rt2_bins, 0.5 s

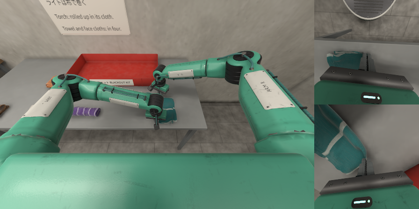R 622 -22 22, -5 -2 -100, 54 84 -4, 3. L 420 4 23, 5 -2 -100, 13 99 -1, 2. Base. Head 0 55. Camera 129 1 626, 57 0 -82, 0 -100 0

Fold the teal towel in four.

0 128 124 150 131 128 137 247 127 123 149 131 128 128 248 128 128 128 128 128
